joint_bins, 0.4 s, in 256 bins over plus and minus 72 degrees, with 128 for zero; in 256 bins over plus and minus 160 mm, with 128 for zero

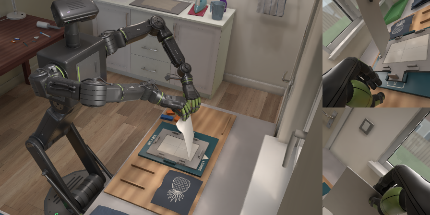R joints 107 13 -115 102 28 -51 102, 556 86 259, 40 21 -89, 81 37 45, 0, tips 15 39 124, 20 52 126, 4 51 125, -13 47 122, -28 48 109. L joints 111 69 -146 97 -6 18 86, 487 320 114, 19 -19 -96, -68 69 -27, 13, tips 15 -33 124, 21 -61 125, 4 -60 125, -12 -61 122, -27 -63 109. Torso joints 460. Base. Camera 1011 -1075 1181, -36 73 -58, 88 47 5

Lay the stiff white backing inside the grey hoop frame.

125 107 132 105 143 111 128 0 128 128 128 128 128 128 128 128 128 128 128 128 128 128 128 129 128 127 128 129 128 127 34 128 128 128 128 128 128 128 128 128 128 128 128 128 128 128 128 128 128 128
